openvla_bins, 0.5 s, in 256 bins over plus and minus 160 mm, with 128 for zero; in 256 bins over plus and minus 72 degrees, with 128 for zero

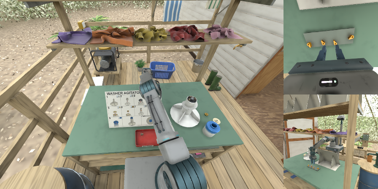R 38 -28 1062, -1 70 72, -100 4 -5, 31. Base. Camera 825, 0 -70 -71

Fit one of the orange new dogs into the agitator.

72 155 133 128 83 82 71 128 128 128
